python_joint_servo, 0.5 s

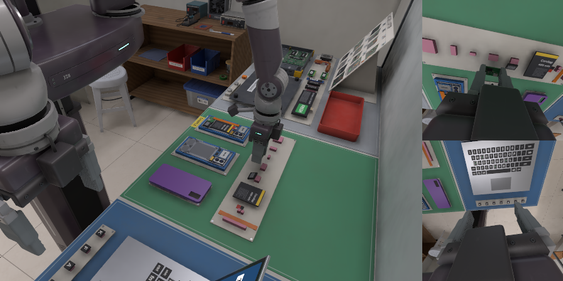R joints 22 17 19 132 0 12 -22, 299 -286 1066, 0 0 -100, 0 -100 0, 94. L joints -3 64 27 71 1 19 -4, 483 165 852, 0 0 -100, -10 -99 0, 31. Torso joints 863. Base. Camera 550 -417 1362, -27 73 -63, 93 37 2
right.servo_j([0.387, 0.289, 0.336, 2.308, 0.002, 0.210, -0.389])
right.gripper.move(0.094)
left.servo_j([-0.053, 1.111, 0.467, 1.233, 0.015, 0.327, -0.067])
left.gripper.move(0.031)
torso.move(0.863)
base.move(0.000, 0.000, 0.000)

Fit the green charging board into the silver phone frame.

right.servo_j([0.386, 0.285, 0.345, 2.302, 0.003, 0.211, -0.389])
left.servo_j([-0.044, 0.887, 0.708, 1.572, -0.031, -0.023, -0.030])
left.gripper.move(0.029)
